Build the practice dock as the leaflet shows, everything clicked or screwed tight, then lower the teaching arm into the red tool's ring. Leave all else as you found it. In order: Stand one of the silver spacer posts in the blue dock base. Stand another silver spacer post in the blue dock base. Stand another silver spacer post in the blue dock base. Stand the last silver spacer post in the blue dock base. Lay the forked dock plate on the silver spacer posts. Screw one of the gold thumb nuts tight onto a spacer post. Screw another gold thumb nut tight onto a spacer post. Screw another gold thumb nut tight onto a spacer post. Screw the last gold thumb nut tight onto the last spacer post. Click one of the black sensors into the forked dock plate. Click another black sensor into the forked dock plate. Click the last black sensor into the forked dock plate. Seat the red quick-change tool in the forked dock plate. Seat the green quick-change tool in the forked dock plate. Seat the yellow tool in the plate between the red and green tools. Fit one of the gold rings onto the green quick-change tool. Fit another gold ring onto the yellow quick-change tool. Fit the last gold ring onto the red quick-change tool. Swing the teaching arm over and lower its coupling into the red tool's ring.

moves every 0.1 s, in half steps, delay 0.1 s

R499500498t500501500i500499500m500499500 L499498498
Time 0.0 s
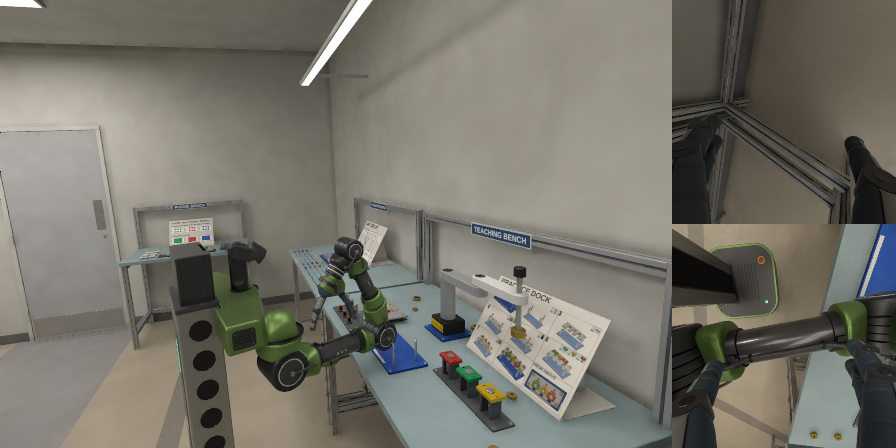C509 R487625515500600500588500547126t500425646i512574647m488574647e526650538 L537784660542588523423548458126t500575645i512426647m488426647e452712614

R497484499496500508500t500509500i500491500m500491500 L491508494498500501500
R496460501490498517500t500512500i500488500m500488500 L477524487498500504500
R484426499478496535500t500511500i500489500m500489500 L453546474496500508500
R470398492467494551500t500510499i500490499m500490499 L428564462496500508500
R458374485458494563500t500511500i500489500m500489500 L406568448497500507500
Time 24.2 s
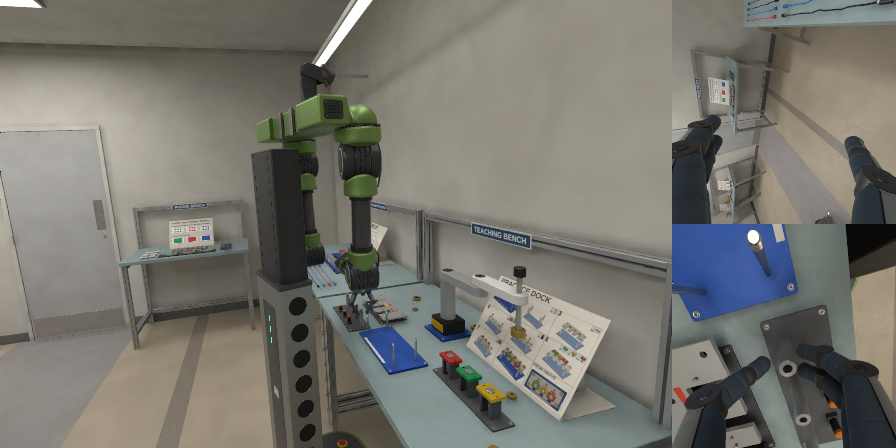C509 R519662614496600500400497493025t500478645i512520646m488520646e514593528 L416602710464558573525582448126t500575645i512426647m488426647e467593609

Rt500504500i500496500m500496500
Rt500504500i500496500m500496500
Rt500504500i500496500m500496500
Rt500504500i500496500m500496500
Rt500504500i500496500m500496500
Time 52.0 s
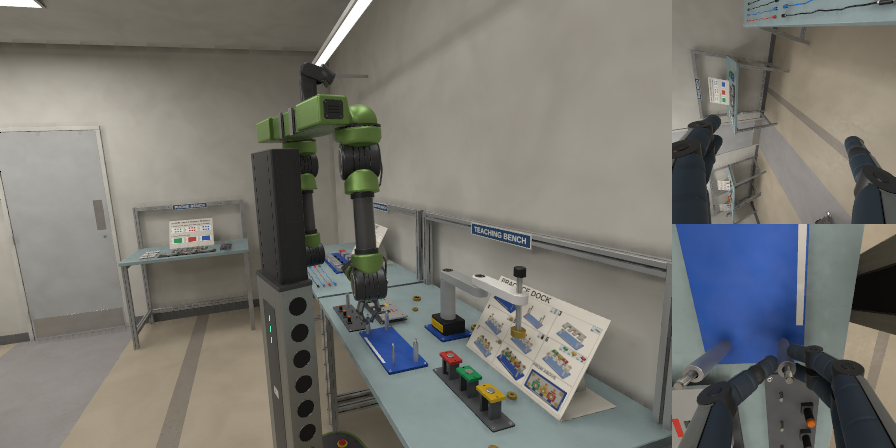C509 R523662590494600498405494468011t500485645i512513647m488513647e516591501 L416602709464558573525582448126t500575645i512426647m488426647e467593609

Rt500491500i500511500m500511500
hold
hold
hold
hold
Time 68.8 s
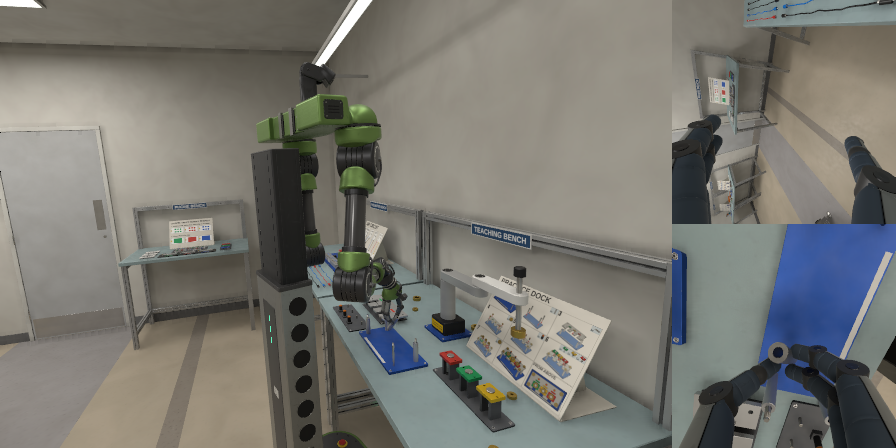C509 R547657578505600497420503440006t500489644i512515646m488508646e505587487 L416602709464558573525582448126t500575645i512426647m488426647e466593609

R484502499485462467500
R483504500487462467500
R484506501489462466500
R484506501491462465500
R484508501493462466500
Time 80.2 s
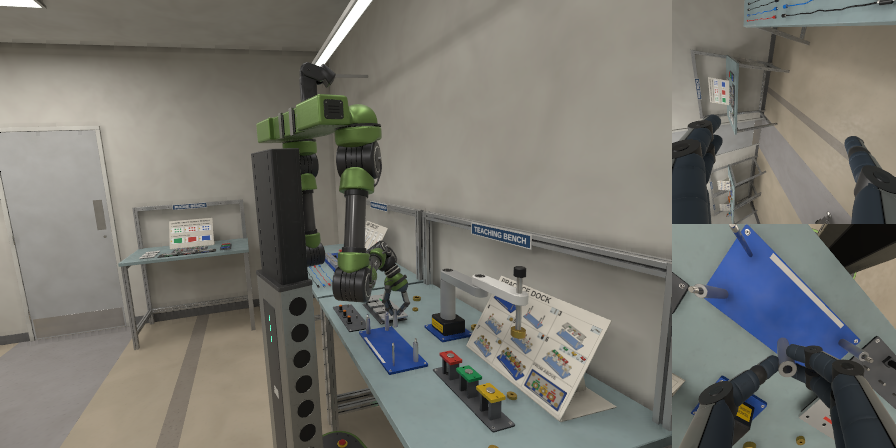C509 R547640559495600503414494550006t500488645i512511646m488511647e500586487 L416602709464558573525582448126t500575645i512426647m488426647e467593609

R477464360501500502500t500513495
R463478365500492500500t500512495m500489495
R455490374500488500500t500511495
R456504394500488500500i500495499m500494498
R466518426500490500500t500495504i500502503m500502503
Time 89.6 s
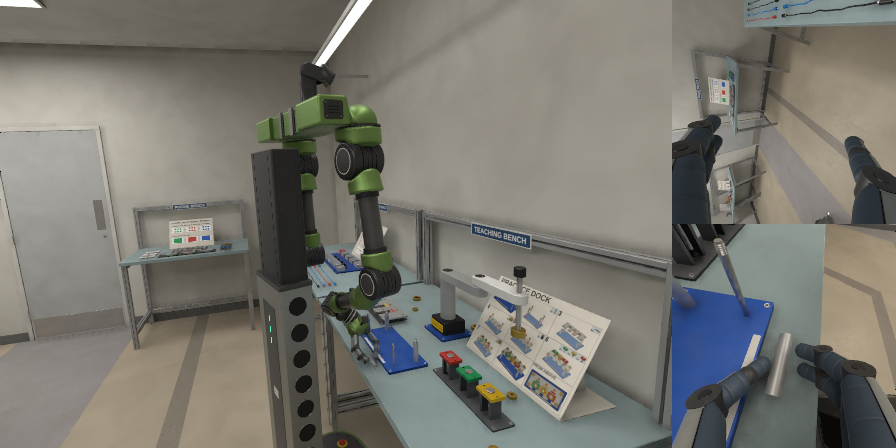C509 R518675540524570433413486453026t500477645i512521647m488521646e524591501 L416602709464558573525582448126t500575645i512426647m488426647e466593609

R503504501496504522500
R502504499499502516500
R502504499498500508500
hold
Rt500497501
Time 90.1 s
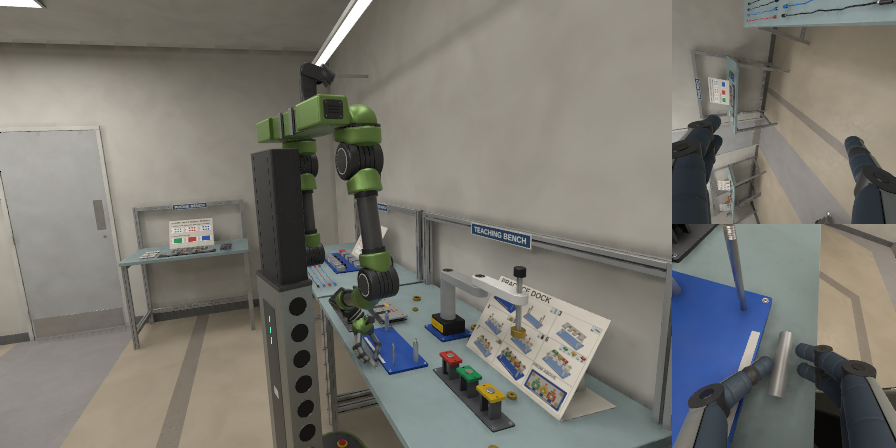C509 R519675540514571431415474455024t500480645i512521647m488521646e523591499 L416602709464558573525582448126t500575645i512426647m488426647e466593609

hold
Rt500496501
R502504499t500503501i500494500m500495500
R504504499
R507504500t500503501i500494500
Rt500504500i500494499m500495500
Rt500504500i500494499m500495500
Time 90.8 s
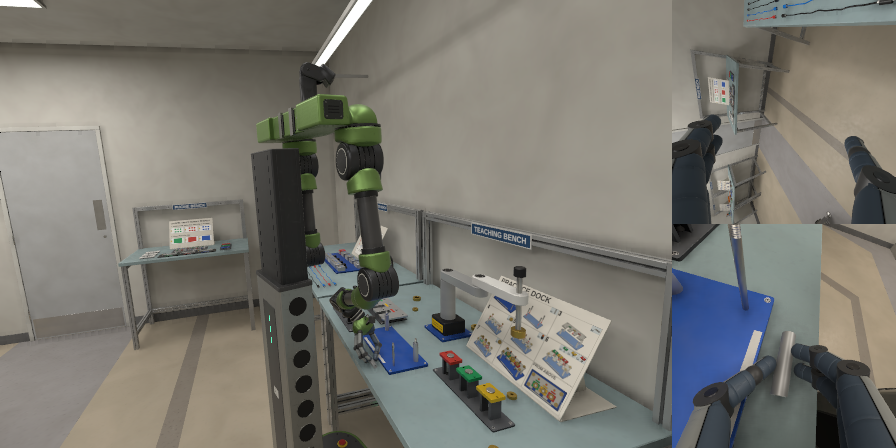C509 R519675540514571431415473455014t500484645i512515647m488517646e522591499 L416602710464558573525582448126t500575645i512426647m488426647e466593609

Rt500504500i500495500m500495500
Rt500499500i500501500m500499500
Rt500504498i500497498m500496498
Rt500509496i500493497m500492497
R501502497t500512495i500490496m500490496
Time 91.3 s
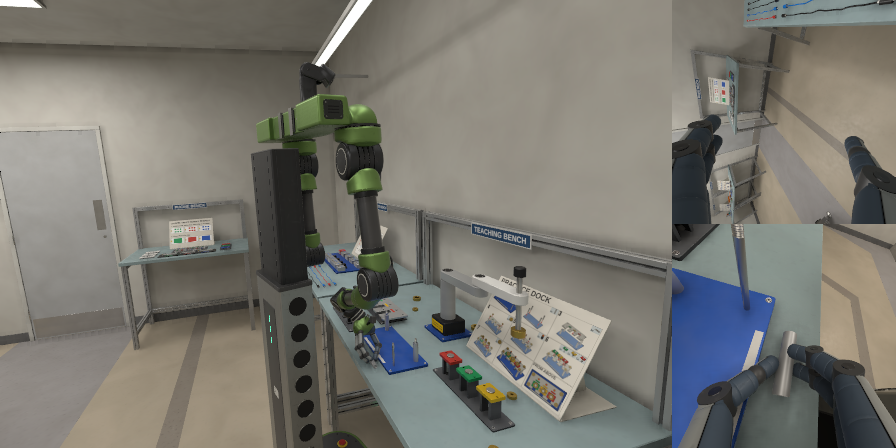C509 R520675540514571431415473455010t500486645i512512646m488514647e522591499 L416602709464558573525582448126t500575645i512426647m488426647e466593609

R501494497
R502480499m500490496
R505468504t500508497i500492497m500491497
R511462509t500506498i500495498m500492497
R519462516i500502501m500490496
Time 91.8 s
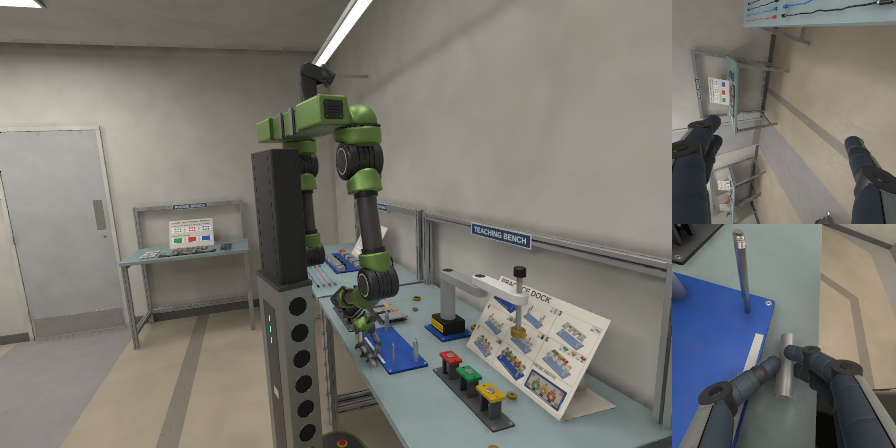C509 R520672540514571431415473455005t500489644i512506644m488515647e522590497 L416602709464558573525582448126t500575645i512426647m488426647e466593609

R526462524
R525470522
R516480516
hold
hold
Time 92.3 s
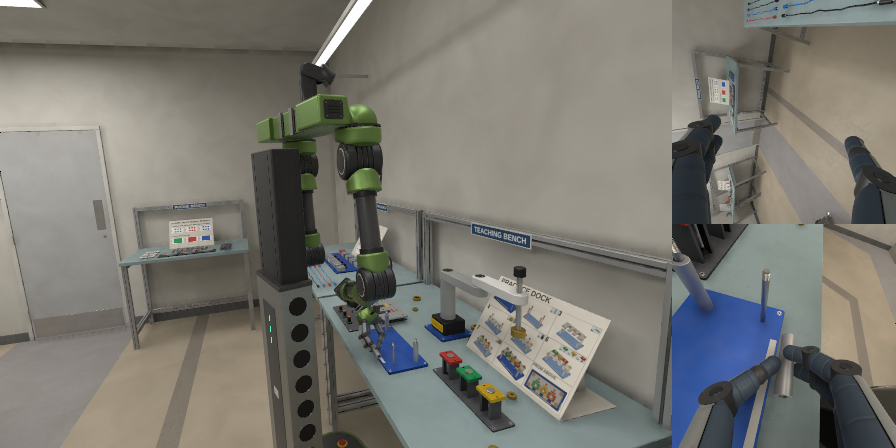C509 R524666544514571431415473455006t500488644i512508645m488515647e520590497 L416602709464558573525582448126t500575645i512426647m488426647e466593609

hold
hold
R501472502514508503500
R503446505526514506500
R503430508540520509500
R502434511546520510500t500507497i500499500m500489496
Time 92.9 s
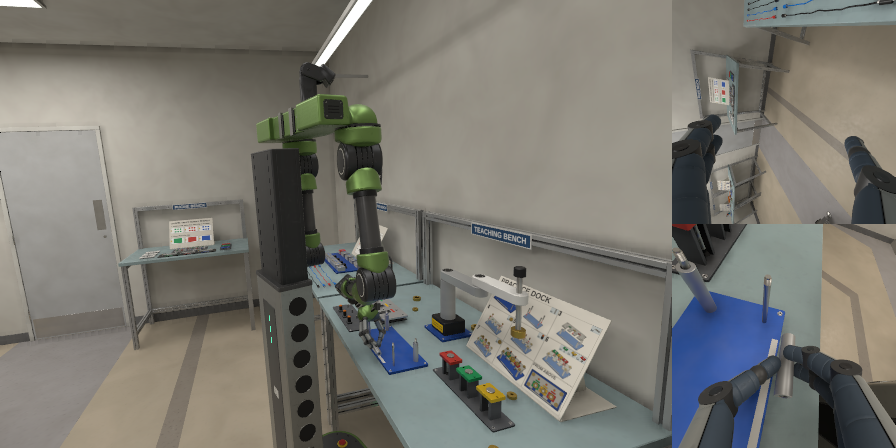C509 R524661545510577436413475457006t500488644i512508645m488515647e520588490 L416602710464558573525582448126t500575645i512426647m488426647e466593609

R501442516547518509500t500508497i500498500m500488496
R502452521549516508500t500507497i500499500m500489496
R501460523548514506500i500501500m500490496
R503468525549514505500t500506498
R505478528549514505500m500489496
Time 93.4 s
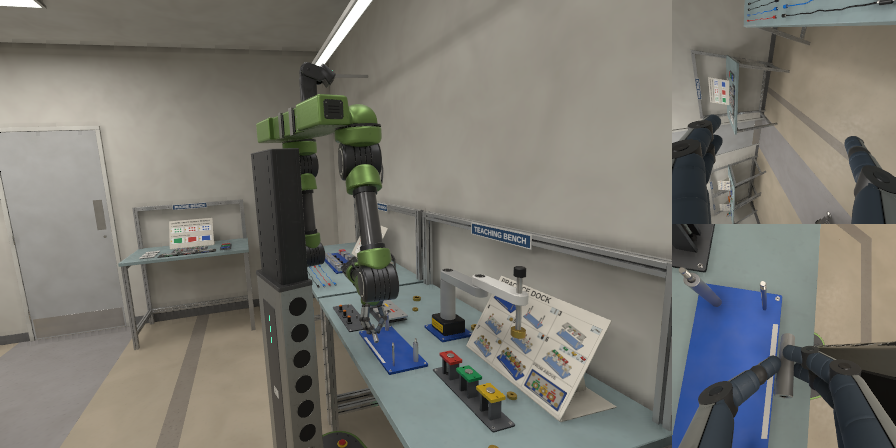C509 R525651549499593464410484460006t500488644i512508645m488515647e520582477 L416602709464558573525582448126t500575645i512426647m488426647e466593609

R509484530551514504500t500507497i500499500
R511492531551514504500t500506498i500500501
R514500531551514504500t500507497
R516508530550516502500t500508497i500499500m500488495
R517514532549518500500t500510496i500497499m500487495
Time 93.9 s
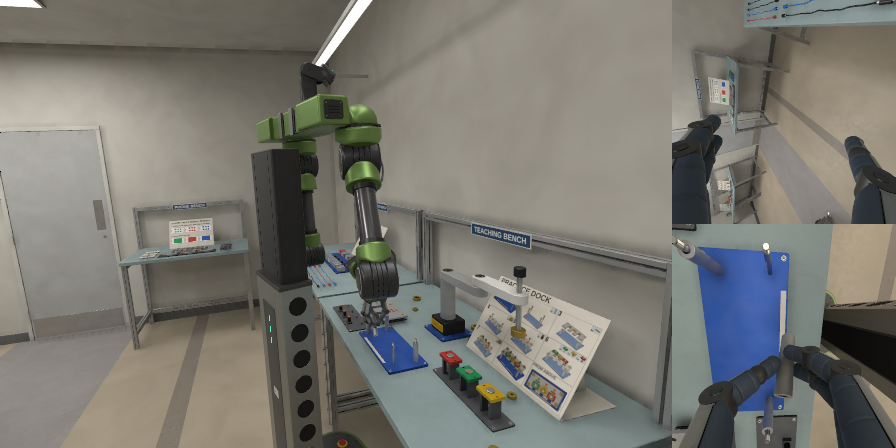C509 R527649556495600499406494466006t500488644i512508646m488515647e516576466 L416602709464558573525582448126t500575645i512426647m488426647e466593609

R521518534549518498500
R525524534549520498500t500510496i500497499m500486495
R530530530548522496500m500485494
R535536530545526496500
R538540527544528494500
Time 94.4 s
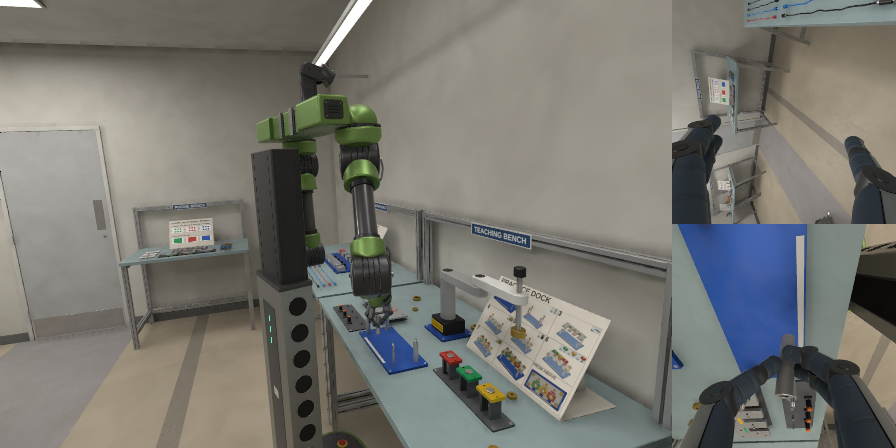C509 R531653563497596529403504477005t500489644i512507645m488515647e512573461 L416602709464558573525582448126t500575645i512426647m488426647e466593609

R540544526542528493500
R535548520534524493500
R527548515524520493500
R517536508
Rt500506498i500502501m500487495
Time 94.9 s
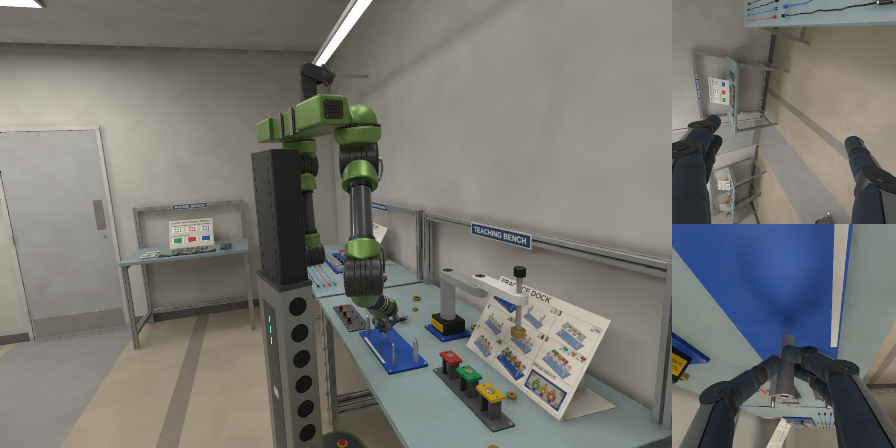C509 R539663569509584553401512498004t500489644i512506645m488515647e510575465 L416602709464558573525582448126t500575645i512426647m488426647e466593609

hold
R500502500
Rm500488495
hold
R500502500
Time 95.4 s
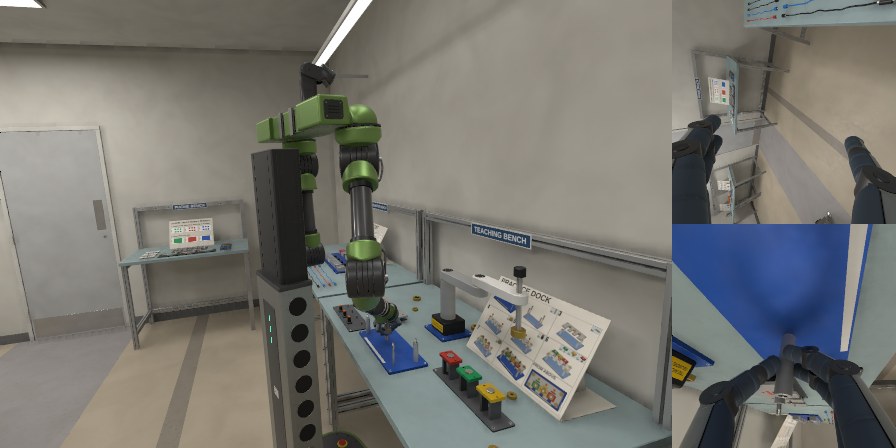C509 R540664569511583554401513500006t500488645i512508646m488515647e510576465 L416602709464558573525582448126t500575645i512426647m488426647e466593609

R499506503494500499500
R499510503493500497500
R499512503
R501510502
R501506502
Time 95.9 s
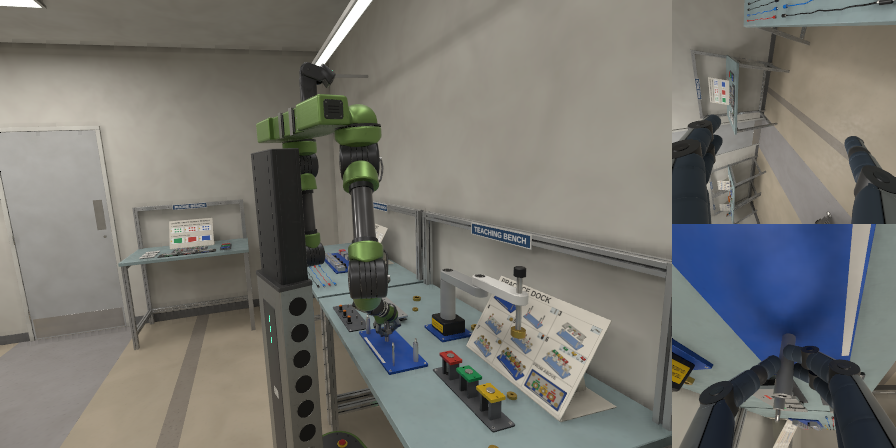C509 R540666569512585552401514499006t500488645i512508646m488515647e512577467 L416602709464558573525582448126t500575645i512426647m488426647e466593609

hold
hold
Rt500506498i500499500m500491497
Rt500502499i500499500m500497499
Rt500499500i500501500m500501500
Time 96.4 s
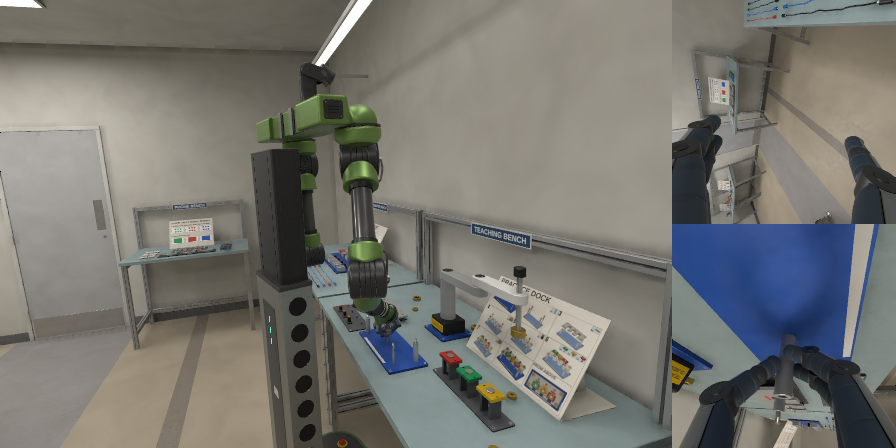C509 R540666569512585552401514499006t500488645i512508646m488515647e511577467 L416602709464558573525582448126t500575645i512426647m488426647e466593609

Rt500498500i500503500m500502500
Rt500497500i500504500m500503500
Rt500496500i500505500m500504500
Rt500487500i500515500m500511499
Rt500487501i500515501m500509500
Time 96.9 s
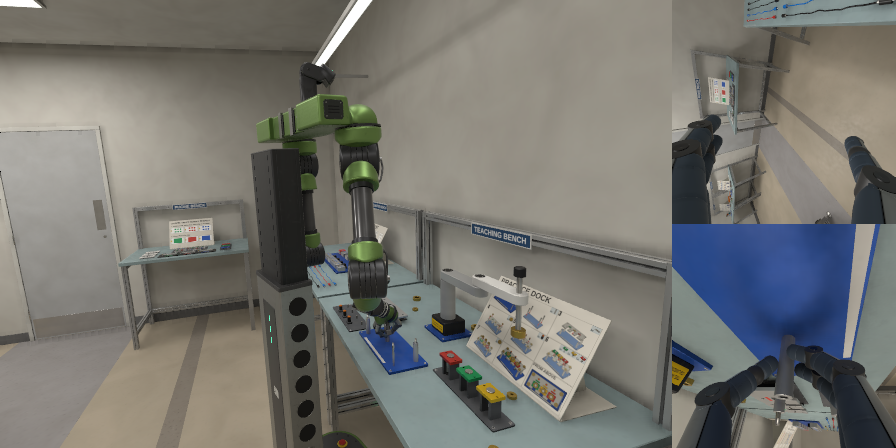C509 R540667570512585552401514499018t500482645i512515646m488521647e511577467 L416602709464558573525582448126t500575645i512426647m488426647e466593609

Ri500512500
Ri500506500
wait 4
R499498498
hold
R500496500498502501500
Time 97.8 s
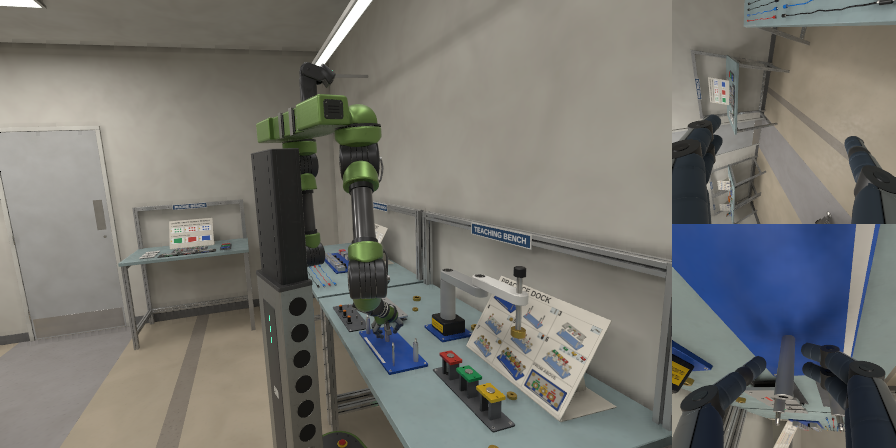C509 R540666569512585552401514499037t500472646i512527646m488527647e512577467 L416602709464558573525582448126t500575645i512426647m488426647e466593609

R501494504489508505500
R502490506478514510500
R501488509469520514500
R500488507464522518500
R498488508462522519500
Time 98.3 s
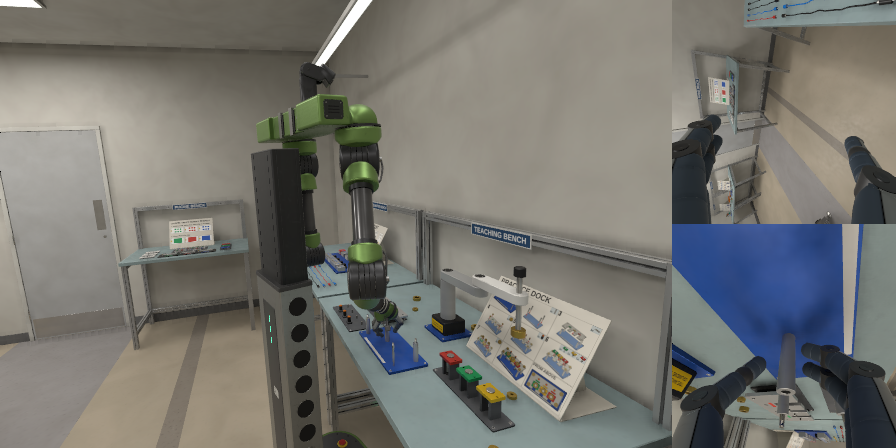C509 R540665570511591541401509506037t500472646i512527646m488527647e511580472 L416601709464558573525582448126t500575645i512426647m488426647e466593609

R498488508462520519500
R500486507462520519500
R500486507462522519500
R500488507462522519500
R500488507464520518500
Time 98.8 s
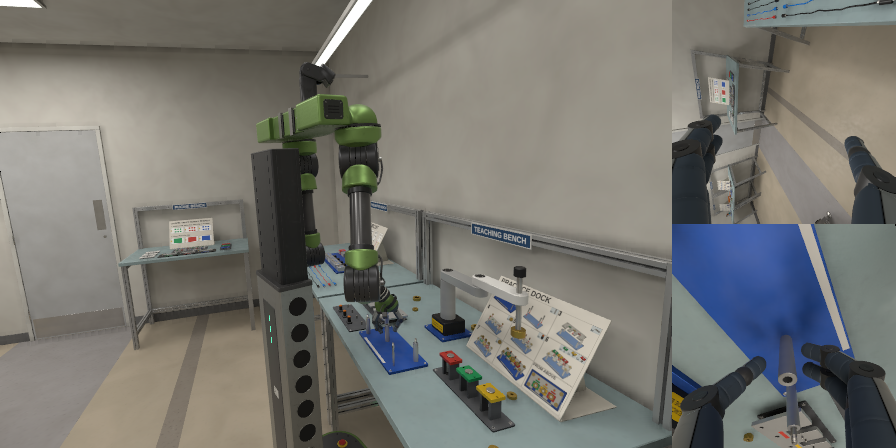C509 R540663571503599515402500520037t500472646i512527646m488527647e509586485 L416602709464558573525582448126t500575645i512426647m488426647e466593609

R502492506474514511500
R501494504485508506500
R500498500
hold
hold
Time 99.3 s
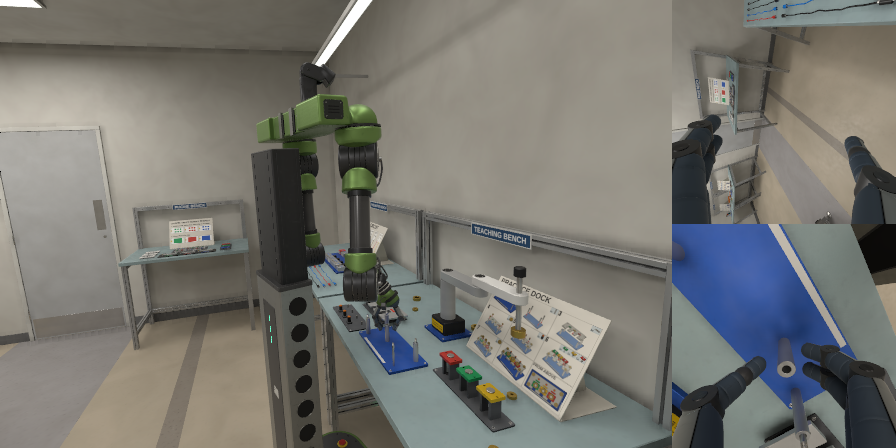C509 R540662572497600501404497528037t500472646i512527646m488527647e509589493 L416602710464558573525582448126t500575645i512426647m488426647e466593609

hold
Rt500506500i500495500m500495500
hold
Rt500506500m500495500
Rt500506500i500495500m500495500
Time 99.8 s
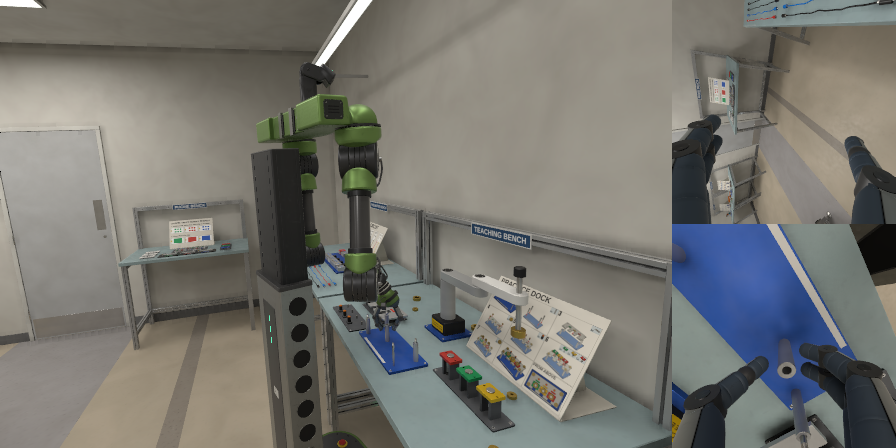C509 R540662572497600501404497528029t500477646i512523646m488523647e509589493 L416602709464558573525582448126t500575645i512426647m488426647e466593609

Rt500506500i500495500m500495500
Rt500506500i500495500m500495500
Rt500506500i500495500m500495500
Rt500506500i500495500m500495500
Rt500506500i500495500m500495500
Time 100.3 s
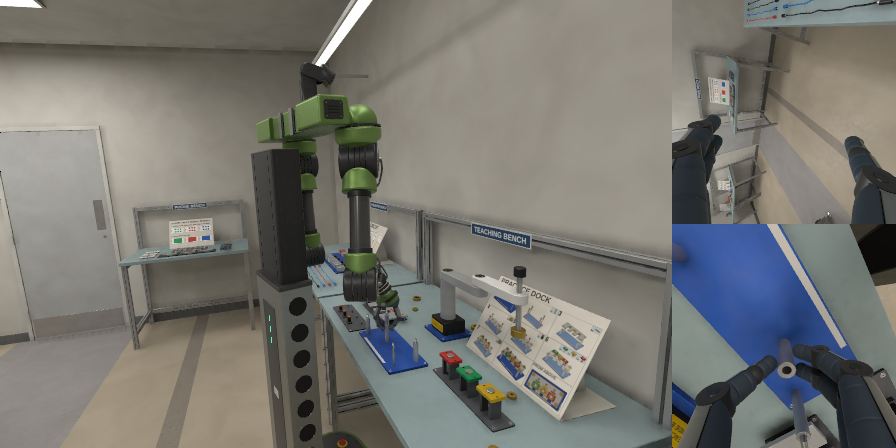C509 R540662572497600501404497528013t500486646i512516647m488516647e509589493 L416602709464558573525582448126t500575645i512426647m488426647e466593609

Rt500506500i500495500m500494500
Rt500500499i500495500m500499499
Rt500504498i500498499m500497498
Rt500509496i500496498m500494497
R500496500t500512495i500495497m500492497
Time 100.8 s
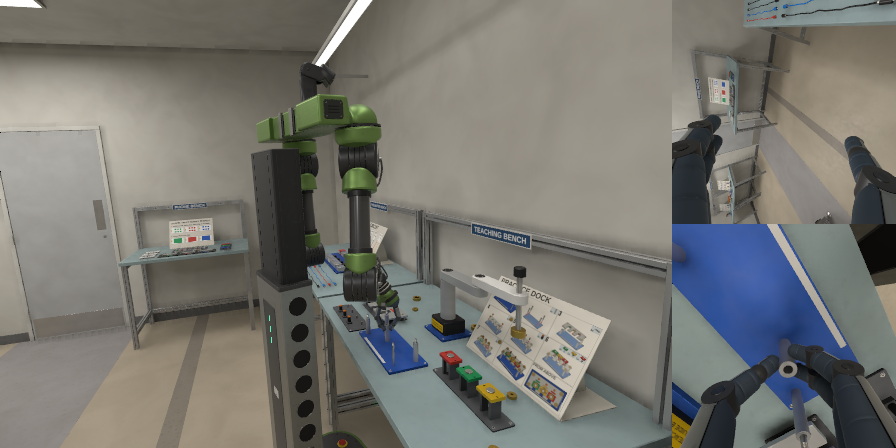C509 R540662572497600501404497528008t500488646i512513647m488514647e509589493 L416602709464558573525582448126t500575645i512426647m488426647e466593609

R500484500t500509496m500494498
R500470500m500493498
R499460498t500507497
R499456498i500494498
R499468498498502501500
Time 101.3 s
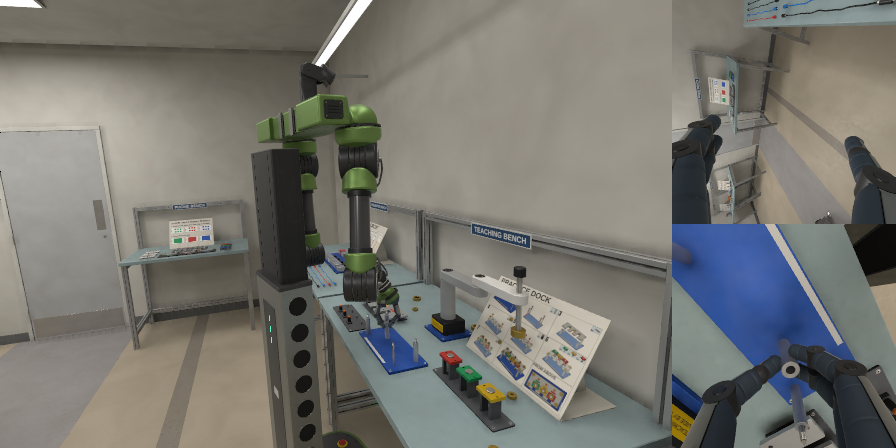C509 R540657572497600501404497528006t500490645i512513646m488514647e509589492 L416602709464558573525582448126t500575645i512426647m488426647e466593609

hold
hold
hold
Rm500492497
R501498497
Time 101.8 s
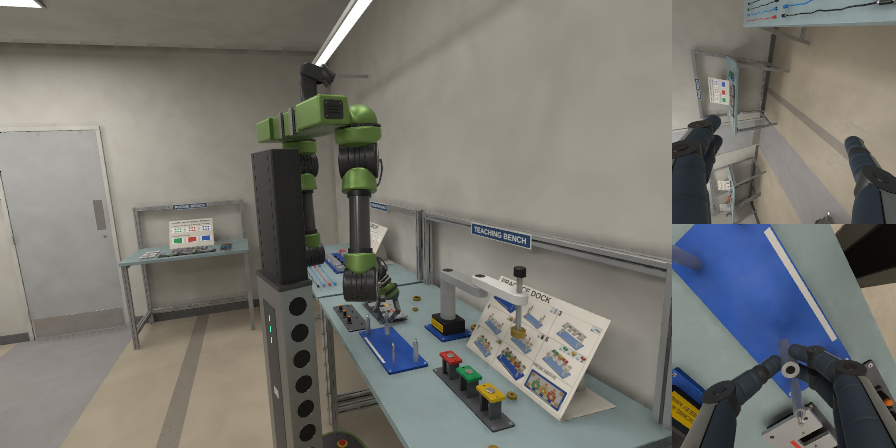C509 R540654572496600500404496529006t500490645i512513646m488514647e509589492 L416602709464558573525582448126t500575645i512426647m488426647e466593609

R508492480501498502500t500508497i500493497
R521478449
R529462419502492503500
R534444401502486503500m500492497
R527434394502482503500t500509496
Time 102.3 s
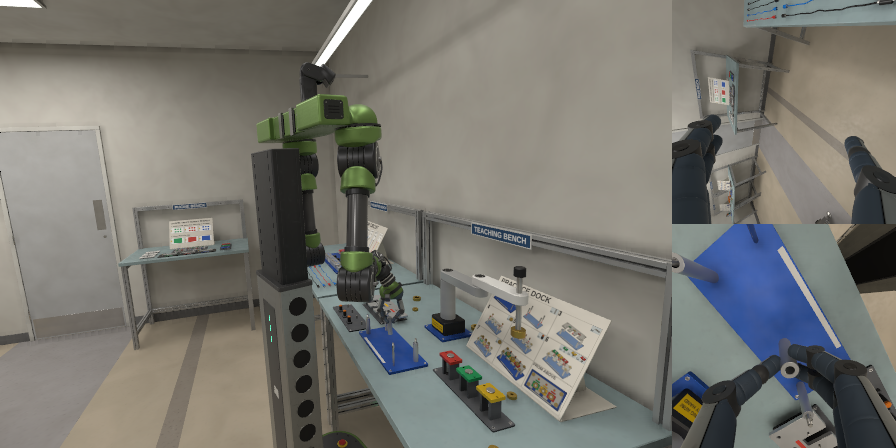C509 R544649562494600501403494525006t500490645i512513646m488514647e502585484 L416602710464558573525582448126t500575645i512426647m488426647e466593609

R513428392502482503500t500510496i500492498m500491497
R496434389502488503500
R481444384501496504500i500492497
R471462387499506503500
R467478392499516503500
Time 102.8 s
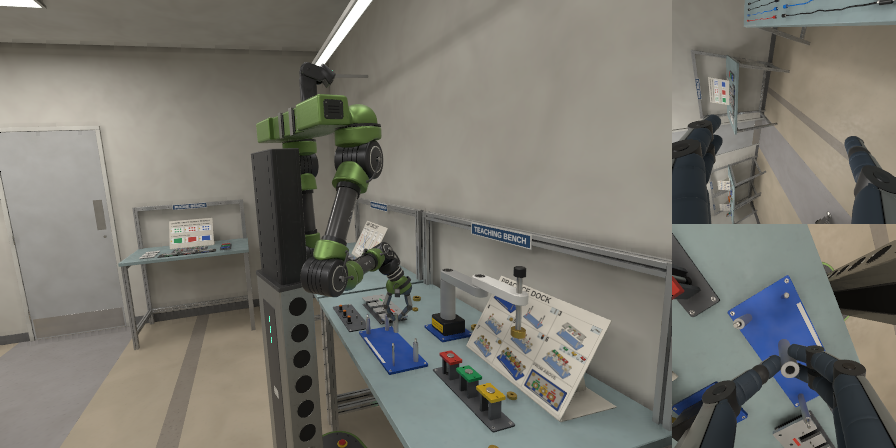C509 R543637539491600502402491518006t500490645i512512646m488514647e478573474 L416602709464558573525582448126t500575645i512426647m488426647e467593609

R469496412501518502500
R478514440501516502500
R487522467
R495520486
hold
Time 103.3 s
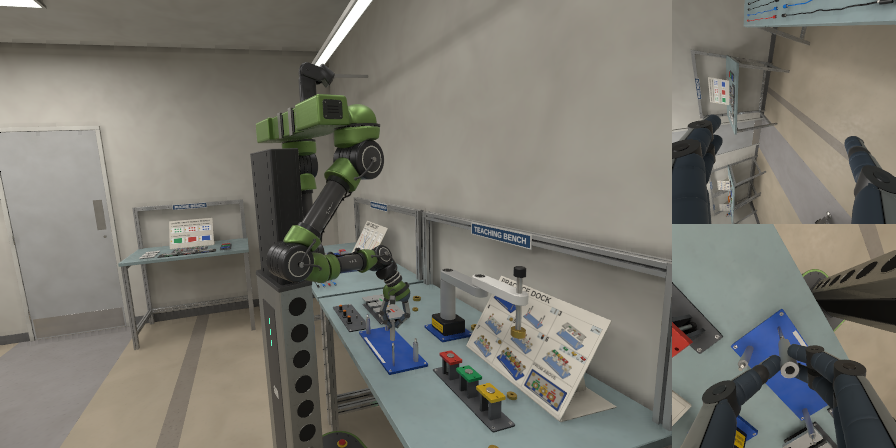C509 R539639528490599503404490527006t500490645i512512646m488514647e460565480 L416602709464558573526582448126t500575645i512426647m488426647e466593609

hold
hold
hold
R502502499
R503504498
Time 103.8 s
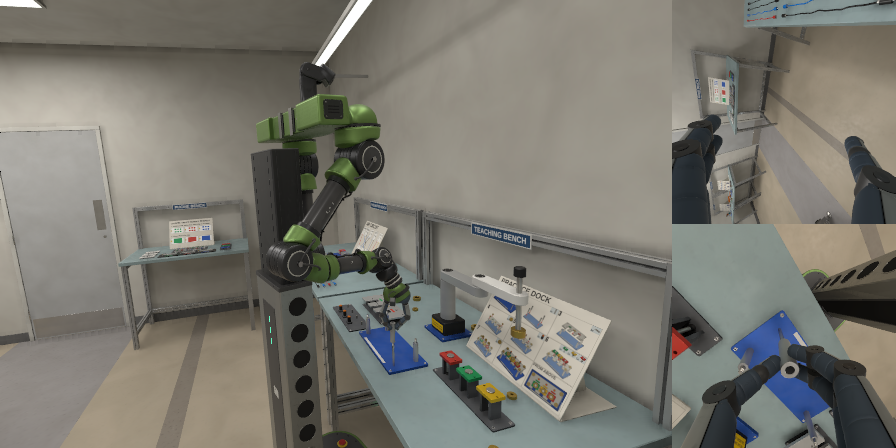C509 R539639527490599503404490527006t500490645i512512646m488514647e460565480 L416602709464558573525582448126t500575645i512426647m488426647e466593609

R503508498
R502512499
R500516500
R500516500
hold
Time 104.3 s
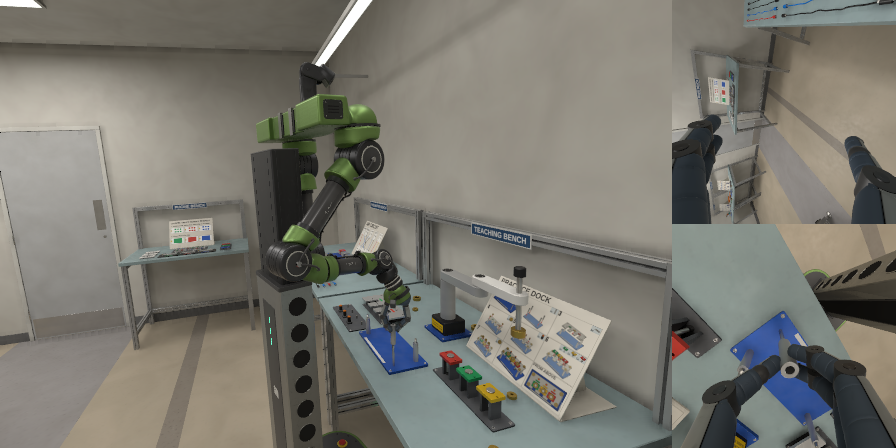C509 R539642527490599503404490527006t500490645i512512646m488514647e460565481 L416602709464558573525582448126t500575645i512426647m488426647e466593609

R502506499
hold
hold
hold
R498528501498500497500
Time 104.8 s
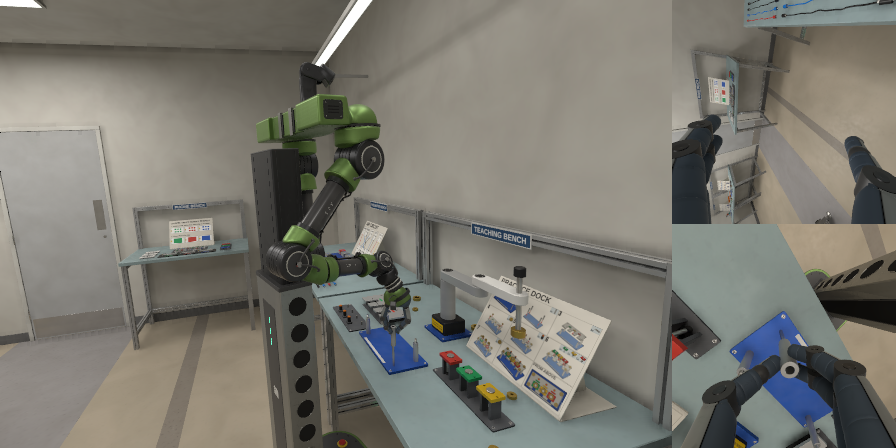C509 R539643527490599503404490527006t500490645i512512646m488514647e460565481 L416602709464558573525582448126t500575645i512426647m488426647e466593609

R498558501497500495500
R498590501
R500602500
R499588498
R500564500
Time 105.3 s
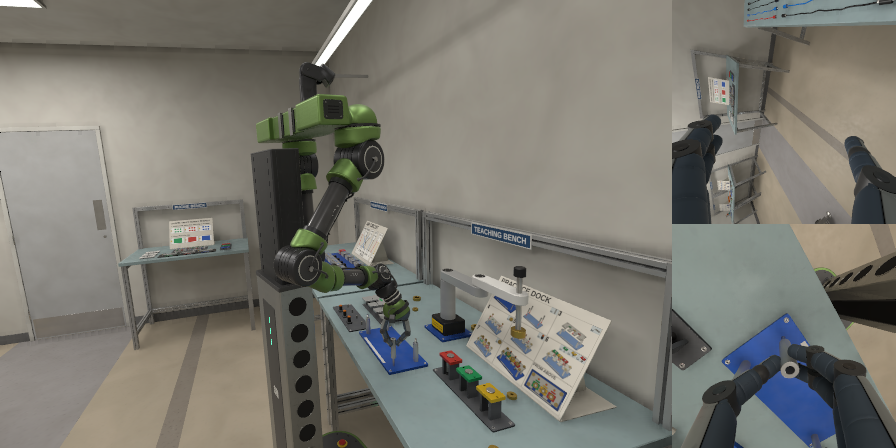C509 R539658527492600502404492527006t500490645i512513646m488514647e467569478 L416601709464558573525582448126t500575645i512426647m488426647e466593609

R500534500
R500516500
hold
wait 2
Rt500505498i500496498m500495498
Rt500499500i500499500m500499500
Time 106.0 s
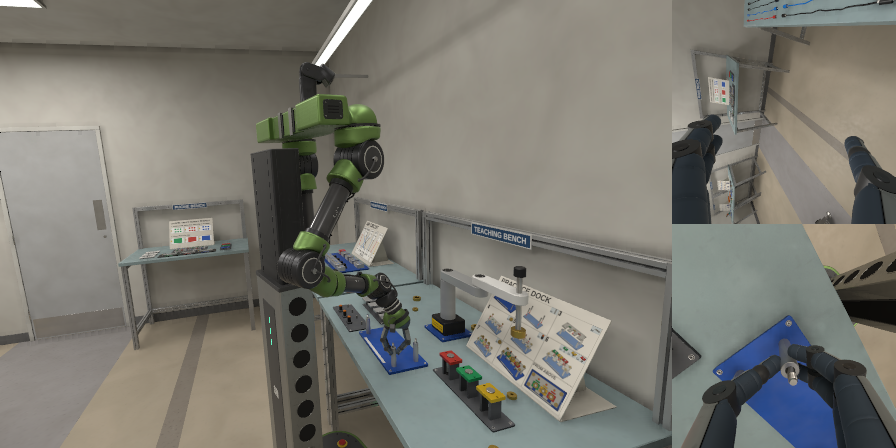C509 R539662527493600502404493527008t500489645i512513646m488514647e468570478 L416602709464558573525582448126t500575645i512426647m488426647e467593609

Rt500498500i500501500m500502500
Rt500497500i500503500m500503500
R502500499t500497500i500504500m500504500
Rt500490500i500509500m500508500
Rt500483500i500516500m500515500
Rt500477500i500522500m500521500
Rt500474500i500526500m500525500
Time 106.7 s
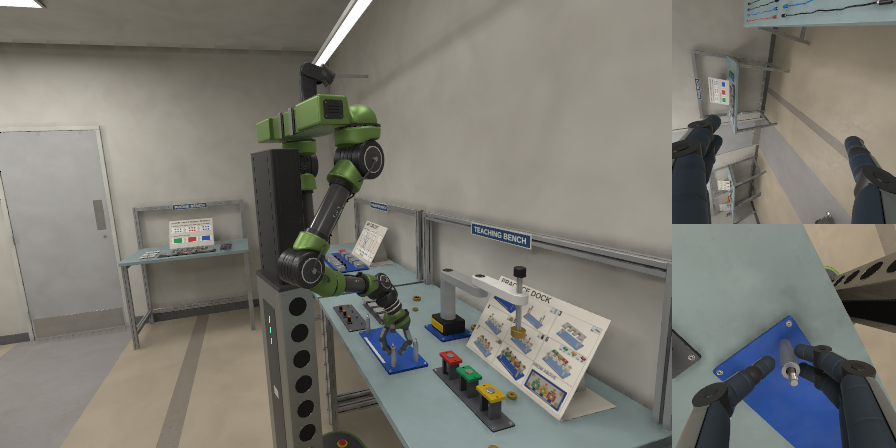C509 R539662527493600502404492527026t500479646i512522646m488523647e468570479 L416602709464558573525582448126t500575645i512426647m488426647e466593609

Rt500473500i500528500m500527500
Rt500472500i500528500m500528500
Rt500474500i500528500m500527500
Ri500518500m500517500
Rt500487499i500511499m500511499
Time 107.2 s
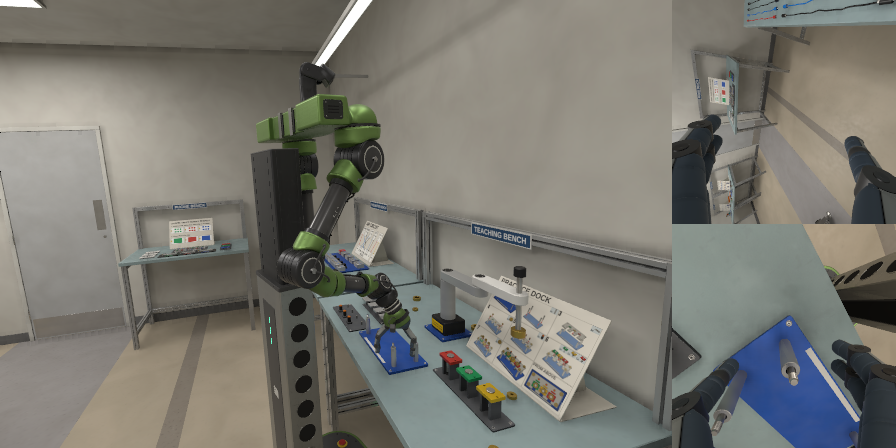C509 R539662527493600502404492527117t500434646i512568647m488567648e468570479 L416602709464558573525582448126t500575645i512426647m488426647e466593609

hold
Ri500501500
hold
hold
R500484500
R500458500
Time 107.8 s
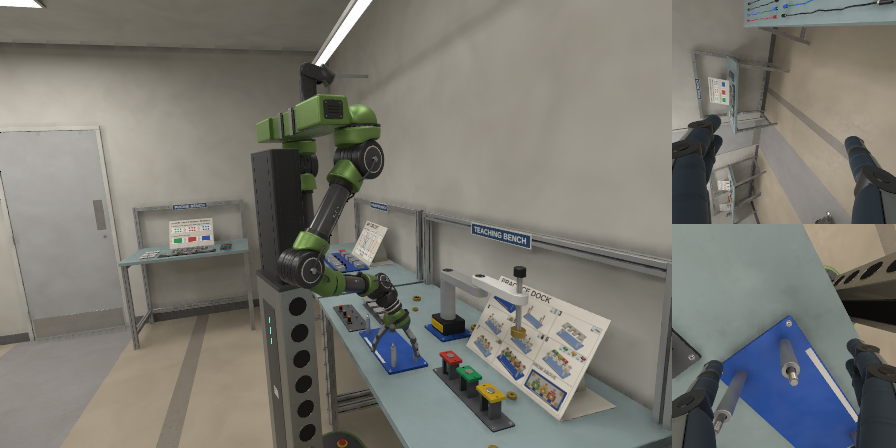C509 R539662527493600502404492527126t500425645i512574647m488574647e468570479 L416602709464558573525582448126t500575645i512426647m488426647e466593609

R501434509
R508422526500498500500
R515424553499494498500
R520430583499492498500
R521442609501492497500
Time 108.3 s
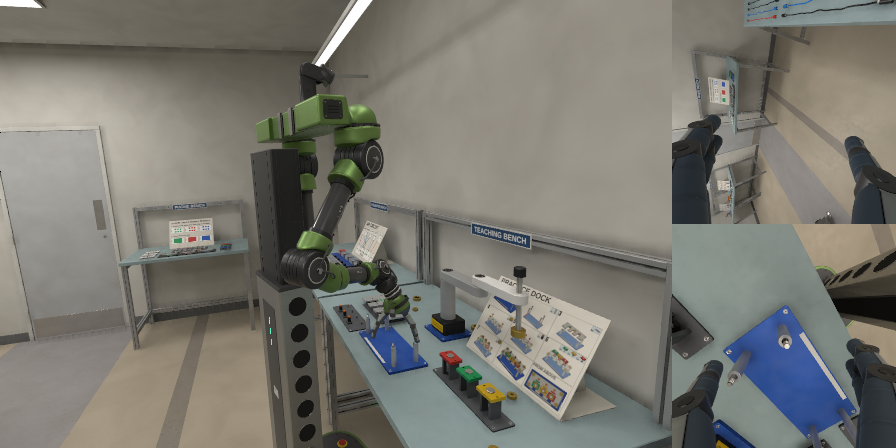C509 R541648534494600501403493525126t500425645i512574647m488574647e476570471 L416602709464558573526582448126t500575645i512426647m488426647e466593609

R519456627501492497500
R516470640499492498500
R512482645499492498500
R507490645499492498500
R505498645499492498500
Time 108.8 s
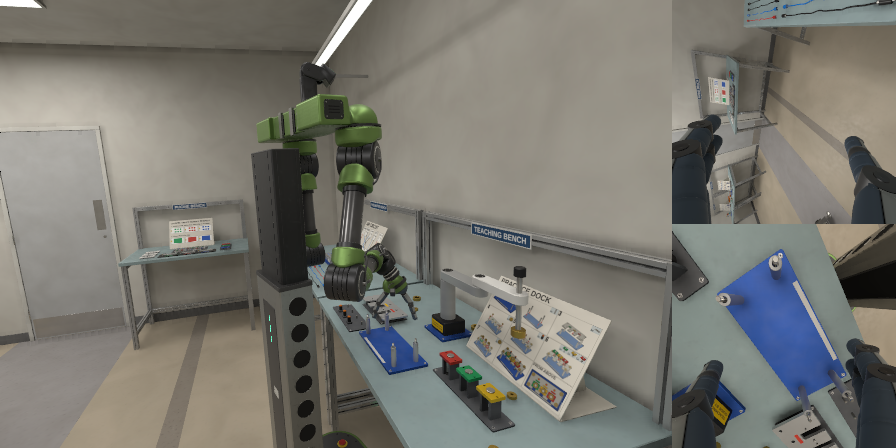C509 R545642560495600501402495520126t500425645i512574647m488574647e501584482 L416602709464558573525582448126t500575645i512426647m488426647e466593609

R503504643501492497500
R503510643501490497500
R503516643502488499500
R501518643502486499500
R501522643502486499500
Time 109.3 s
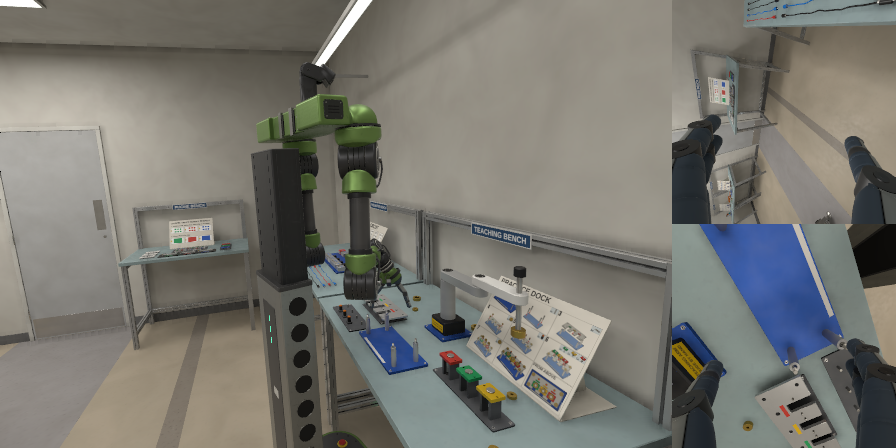C509 R546644589497600500401497513126t500425645i512574647m488574647e512593507 L416602709464558573525582448126t500575645i512426647m488426647e466593609

R500522641501484497500
R501524640501482497500
R501524640501478497500
R501524640502476499500
R502524641502474499500
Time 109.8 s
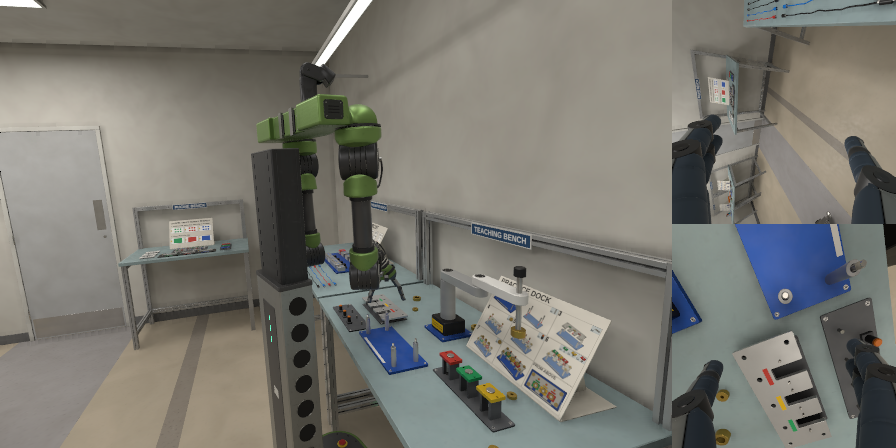C509 R546649618499600499400499500126t500425645i512574647m488574647e516593533 L416602710464558573525582448126t500575645i512426647m488426647e466593609

R503522639503472498500
R505520635503470498500
R504520619503470498500
R504522594502474499500
R503528561502482499500
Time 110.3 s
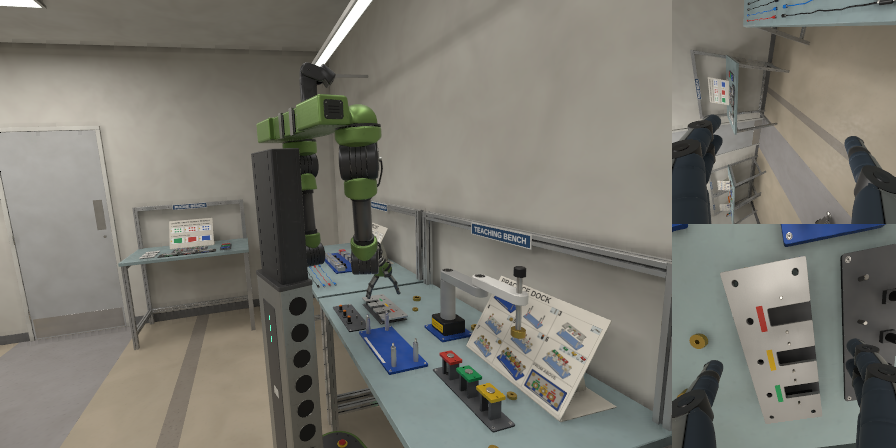C509 R547654644500600499402500480126t500425645i512574647m488574647e519586556 L416602710464558573525582448126t500575645i512426647m488426647e467593609

R503540532
R502540511
hold
hold
R498502497
